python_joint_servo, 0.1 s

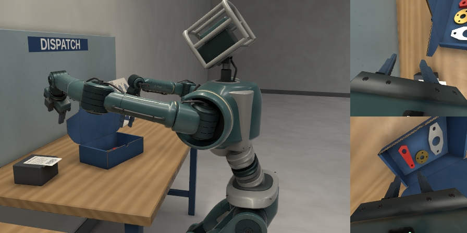R joints 87 38 -77 98 -100 91 -98, 522 -148 140, 24 7 -97, 38 91 16, 44. L joints 104 27 -100 61 -72 53 -75, 692 118 225, 50 -42 -76, -79 14 -60, 63. Torso joints 317. Base. Camera -193 1101 515, 34 -91 -23, -93 -36 2
right.servo_j([1.516, 0.668, -1.341, 1.706, -1.753, 1.584, -1.714])
right.gripper.move(0.044)
left.servo_j([1.824, 0.476, -1.742, 1.073, -1.259, 0.922, -1.302])
left.gripper.move(0.063)
torso.move(0.317)
base.move(0.000, 0.000, 0.000)

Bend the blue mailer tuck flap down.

right.servo_j([1.524, 0.756, -1.244, 1.650, -1.545, 1.601, -1.571])
left.servo_j([1.787, 0.468, -1.737, 1.064, -1.279, 0.823, -1.314])
